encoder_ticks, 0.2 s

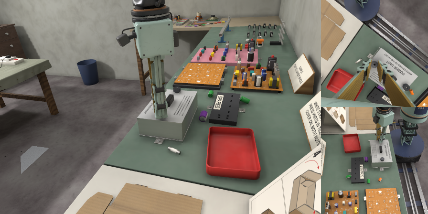R joints 42 42 118 0 20 -160, 534 -446 100, 0 0 -100, 88 47 0, 24. Torso joints 160. Camera -7 -659 417, 82 32 -48, 32 -94 -9
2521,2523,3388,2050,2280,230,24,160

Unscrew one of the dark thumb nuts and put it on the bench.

2520,2517,3388,2050,2285,253,14,160
